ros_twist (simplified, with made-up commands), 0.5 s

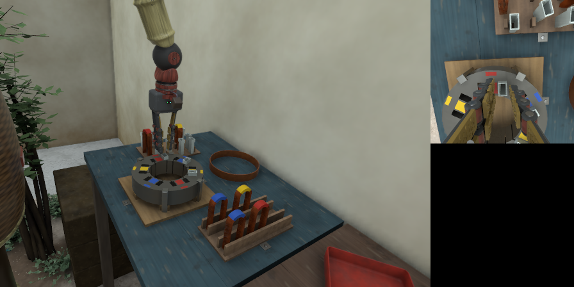R 575 26 127, -1 0 -100, 100 0 -1, 24. Base. Camera 245 -685 509, 55 72 -42, 82 -56 10

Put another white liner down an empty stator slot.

twist: {linear: {x: 0.039, y: 0.167, z: 0.039}, angular: {x: 0.00, y: -0.02, z: 0.02}}
gripper: {position: 0.024}
cmd_vel: {linear: {x: 0.000, y: 0.000}, angular: {z: 0.000}}
